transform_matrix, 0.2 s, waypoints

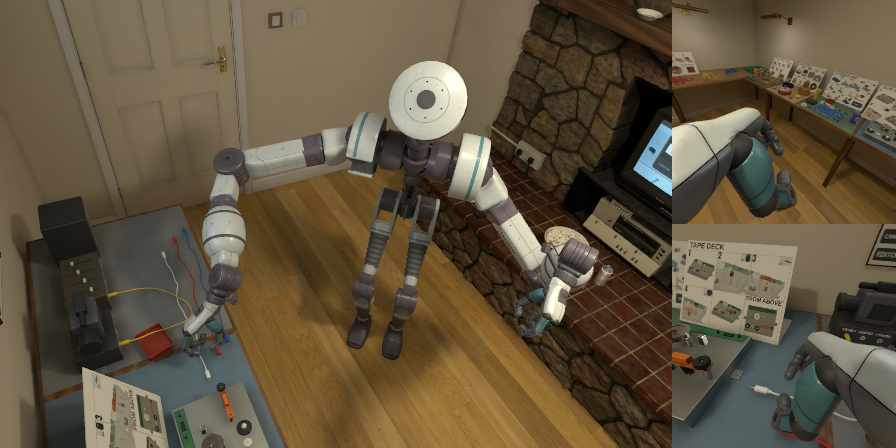R 828 -488 833, 33 31 -89, 67 -74 -1, 14, tips 24 34 133, 26 83 135, 9 54 93. L 602 408 1117, 16 -56 -82, -96 -27 0, 14, tips 24 -34 133, 26 -83 135, 8 -54 93. Base. Camera 1554 66 2218, -72 -16 -68, -29 96 7
right matrix: 0.666 0.669 0.330 0.828 0.595 -0.743 0.307 -0.488 0.451 -0.008 -0.893 0.833; gripper: 0.014; thumb: 0.024 0.034 0.133; index: 0.026 0.083 0.135; middle: 0.009 0.054 0.093
left matrix: 0.220 -0.963 0.155 0.602 -0.786 -0.270 -0.556 0.408 0.577 0.000 -0.817 1.117; gripper: 0.014; thumb: 0.024 -0.034 0.133; index: 0.026 -0.083 0.135; middle: 0.008 -0.054 0.093
base: 0.000 0.000 0.000

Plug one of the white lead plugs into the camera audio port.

right matrix: 0.666 0.670 0.329 0.828 0.596 -0.743 0.306 -0.489 0.449 -0.008 -0.893 0.833; thumb: 0.025 0.034 0.134; index: 0.026 0.082 0.135
left matrix: 0.221 -0.963 0.155 0.602 -0.787 -0.270 -0.556 0.408 0.577 0.000 -0.817 1.117
